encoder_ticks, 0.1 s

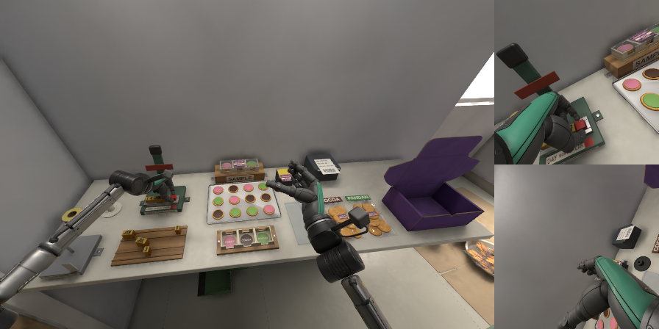R joints -22 14 -9 132 -36 -14 144, 455 -142 274, 71 68 17, 70 -71 -9, 96, tips 15 -12 123, 21 106 124, 4 106 125, -13 107 122, -28 104 102. L joints 39 35 -40 76 41 -51 30, 613 221 52, 2 -21 -98, -100 -3 -1, 11, tips 15 -29 124, 15 -65 125, 7 -45 64, -10 -42 57, -22 -41 52. Torso joints 326. Base. Camera 109 -9 594, 77 -9 -63, -11 -99 1
1801,2212,1942,3552,1637,1885,3683,96,15,-12,123,21,106,124,4,106,125,-13,107,122,-28,104,102,2496,2447,1593,2908,2514,1471,2387,11,15,-29,124,15,-65,125,7,-45,64,-10,-42,57,-22,-41,52,326,0,0,2048

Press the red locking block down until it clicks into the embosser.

1801,2212,1942,3552,1637,1885,3683,96,15,-12,123,21,106,124,4,106,125,-13,107,122,-28,104,102,2499,2461,1599,2938,2523,1450,2389,12,15,-28,125,15,-65,125,6,-44,70,-10,-40,62,-21,-40,55,326,0,0,2048
